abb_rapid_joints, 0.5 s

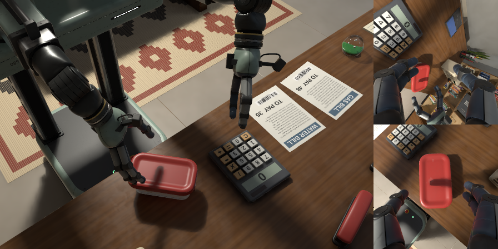R joints 0 89 23 21 -66 43, 592 -91 132, 38 33 -86, 67 -75 1, 110, tips 0 -64 145, 12 63 147, -12 63 147. L joints 5 98 124 31 -72 131, 702 104 233, 44 -45 -77, 60 -50 63, 70, tips 0 44 146, 12 -43 146, -12 -43 147. Torso joints 603. Camera 1029 -300 859, -48 38 -79, 62 78 -1
T_ROB_R: MoveAbsJ [0.3,88.9,23.0,21.4,-66.4,43.1], vmax, fine, tool0;
T_ROB_R: g_MoveTo 110.4;
T_ROB_R: Set_thumb [0.0,-64.3,145.0];
T_ROB_R: Set_index [11.5,63.2,146.5];
T_ROB_R: Set_middle [-11.5,63.1,146.8];
T_ROB_L: MoveAbsJ [4.7,97.6,124.3,30.7,-72.3,131.4], vmax, fine, tool0;
T_ROB_L: g_MoveTo 69.9;
T_ROB_L: Set_thumb [0.0,44.1,145.9];
T_ROB_L: Set_index [11.5,-42.8,146.4];
T_ROB_L: Set_middle [-11.5,-42.9,147.0];
Set_torso [603.3];

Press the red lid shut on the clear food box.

T_ROB_R: MoveAbsJ [1.6,92.2,12.2,20.0,-71.4,43.6], vmax, fine, tool0;
T_ROB_R: g_MoveTo 110.5;
T_ROB_R: Set_thumb [0.0,-64.2,145.1];
T_ROB_R: Set_index [11.5,63.4,146.5];
T_ROB_R: Set_middle [-11.5,62.9,146.8];
T_ROB_L: g_MoveTo 70.0;
T_ROB_L: Set_thumb [0.0,44.4,145.9];
T_ROB_L: Set_index [11.5,-42.6,147.1];
T_ROB_L: Set_middle [-11.5,-43.3,147.0];
